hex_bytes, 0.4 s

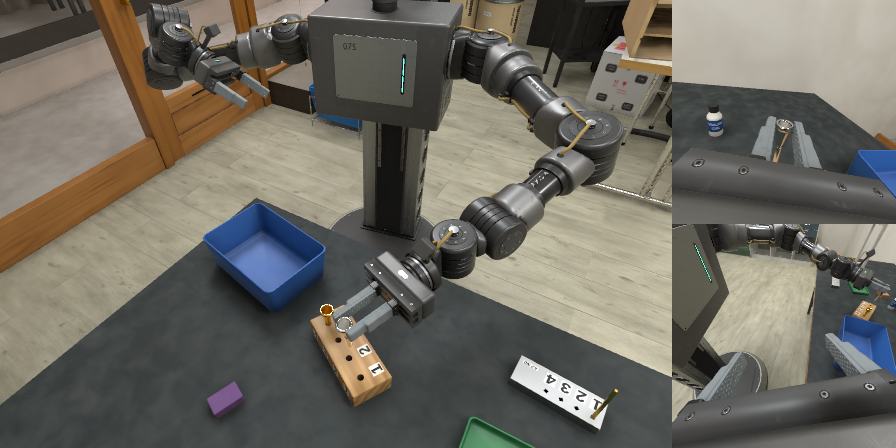R -214 418 894, 80 48 -35, -25 -26 -93, 110. L -11 513 342, -82 13 -55, -55 1 83, 24. Camera 1434, -4 68 73, 100 5 0

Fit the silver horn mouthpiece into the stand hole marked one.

80280180380080080000069C6A77FF80B9457C9FFF
